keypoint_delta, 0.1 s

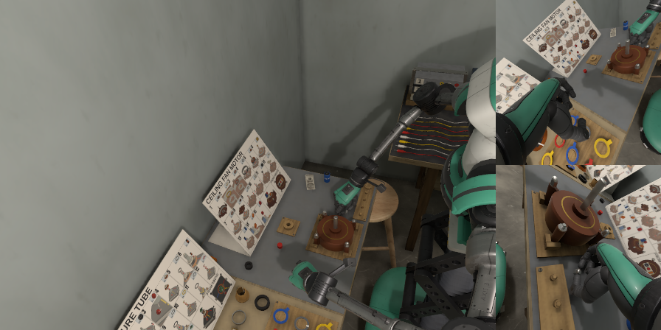R 234 1234 934, 1 100 0, -88 1 -47, 7, tips 18 31 106, 18 63 107, 6 44 73, -10 40 65, -21 40 59. L 54 1047 539, 16 98 8, 52 -1 -85, 31, tips 16 -15 107, 16 -78 108, 6 -44 75, -10 -40 66, -22 -39 59. Base. Camera 1235, -9 70 71, 99 13 0

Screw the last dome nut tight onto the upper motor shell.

R500507500505500501497500497t500499501i500499500m500501501r500500501l500500500 L500500500503500496498500504t500500501i500500501m499500500r500500500l500500500 B500500500
